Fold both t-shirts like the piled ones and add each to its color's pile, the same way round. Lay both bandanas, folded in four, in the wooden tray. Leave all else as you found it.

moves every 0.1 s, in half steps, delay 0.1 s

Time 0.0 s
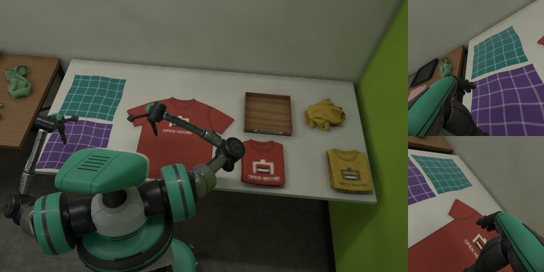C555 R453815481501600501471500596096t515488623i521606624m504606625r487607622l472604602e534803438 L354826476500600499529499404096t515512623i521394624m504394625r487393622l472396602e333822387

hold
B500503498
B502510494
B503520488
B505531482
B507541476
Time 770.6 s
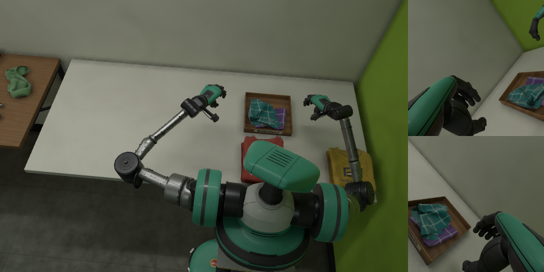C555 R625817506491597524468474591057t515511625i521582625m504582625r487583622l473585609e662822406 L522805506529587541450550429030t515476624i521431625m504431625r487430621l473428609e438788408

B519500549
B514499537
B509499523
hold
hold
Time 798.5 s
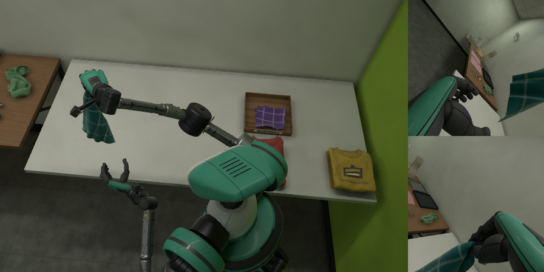C555 R407734458471585544454447572000t514539625i522551626m501553627r487547622l472548609e499754440 L420814429475496597596486524064t515493624i521414625m504414625r487413621l473412609e461844312

R491492488502508500500e496478462 L526508525522480497500e578532561
R494496491e496484472 L520506518516486499500
R494496493500504502500e498486480 L515502513512490500500
L506502509
L503496504
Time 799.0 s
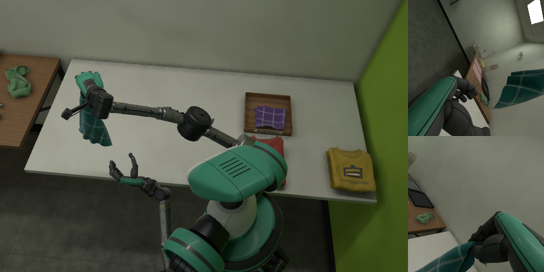C555 R404733455474585546459447574000t514539625i522551626m501554627r487547622l472548609e498749432 L425815434461481590591480536064t515493624i521414625m504414625r487413621l473412609e478853325

hold
hold
L500500500
hold
L500500500
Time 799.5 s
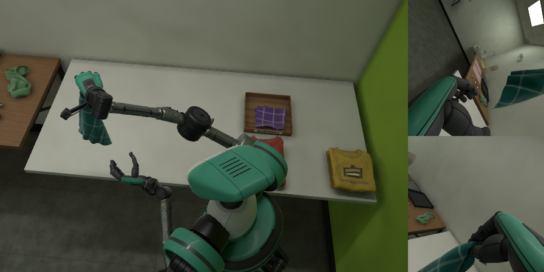C555 R404732455474585546459447574000t514539625i522551626m501554627r487547622l472548609e498749432 L425815435460480589591479536064t515493624i521414625m504414625r487413621l473412609e479852326

L500500498
hold
hold
hold
hold
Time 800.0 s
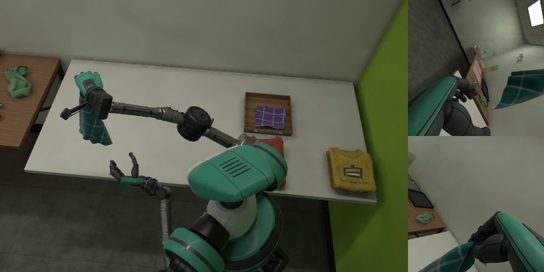C555 R404732455474585546459447574000t514539625i522551626m501554627r487547622l472548609e498749432 L425815435460480589591479536064t515493624i521414625m504414625r487413621l473412609e479852325

hold
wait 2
L495494503502498502500
L489490506507498503500
L482484512509498502500
L479482517509498502500
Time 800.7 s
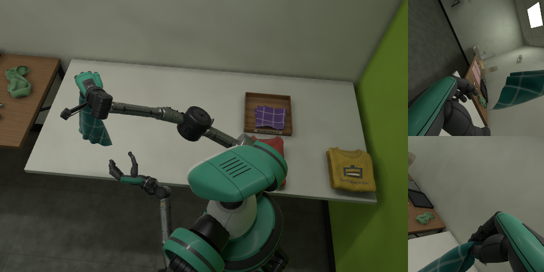C555 R404732455474585546459447574000t514539625i522551626m501554627r487547622l472548609e498749432 L424814435459478589591479536064t515493624i521414625m504414625r487413621l473412609e478852327

L478480521507498503500
L478480523507498503500
L479482525
L479484527502500502500
L482484530
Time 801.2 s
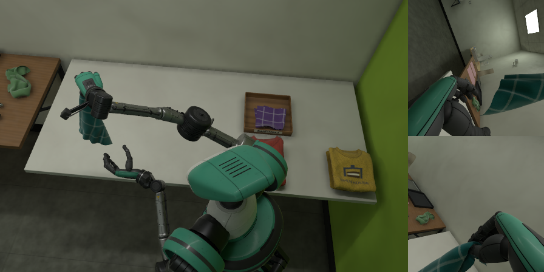C555 R404732455474585546459447574000t514539625i522551626m501554627r487547622l472548609e498749432 L419809441459472586591479537064t515493624i521414625m504414625r487413621l473412609e476851334

L484488532
L488490531
L489492527e487488525
L494494520
L495496513
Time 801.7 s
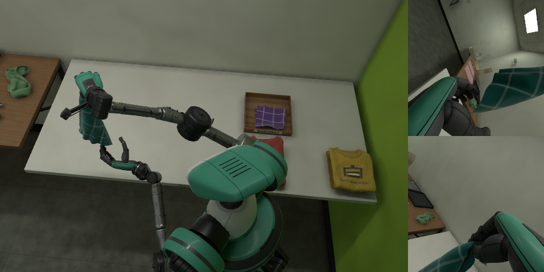C555 R404732455474585546459447574000t514539625i522551626m501554627r487547622l472548609e498749432 L415807448459471586591479536064t515493624i521414625m504414625r487413621l473412609e473848342

hold
hold
hold
Lt500495500i500505500m500505500r500505500l500502500
hold
Lt500495500i500505500m500505500r500505500l500501499
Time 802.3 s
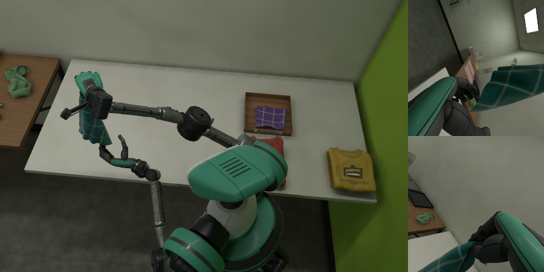C555 R404732455474585546459447574000t514539625i522551626m501554627r487547622l472548609e498749432 L414806450459471587591479536062t515492624i521415625m504415625r487414621l473413610e472847343

Lt500496500i500505500m500505500r500505500l499498499
Lt500496500i500505500m500505500r500505500l499497498
Lt500496500i500505500m500505500r500505500
Lt500496500i500505500m500505500r500505500l499492498
Lt500496500i500505500m500505500r500505500
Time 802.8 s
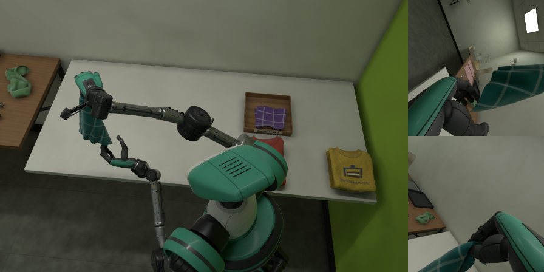C555 R404732455474585546459447574000t514539625i522551626m501554627r487547622l472548609e498749432 L414806450459471587591479536047t515485624i521423625m504423625r488423621l473417611e472847343

Lt500496500i500505500m500505500r500505500
Lt500496500i500505500m500505500r500505500
Lt500496500i500505500m500505500r500505500
Lt500496500i500505500m500505500r500505500
Lt500496500i500505500m500505500r500504500
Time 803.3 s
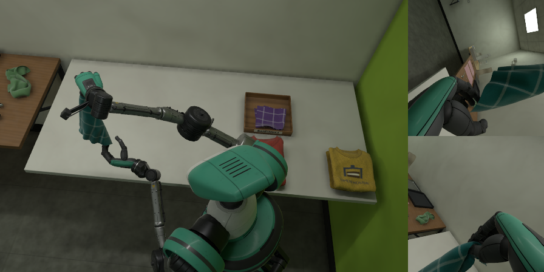C555 R404732455474585546459447574000t514539625i522551626m501554627r487547622l472548609e498749432 L414806450459471587591479536033t515479624i521431625m504431626r488431621l472409609e472847343

Lt500496500i500505500m500505500r500504500
Lt500496500i500505500m500505500r500504500
Lt500495500i500505500m500506500r500504500
Lt500495500i500505500m500506500r500505500
Lt500495500i500506500m500506500r500505500
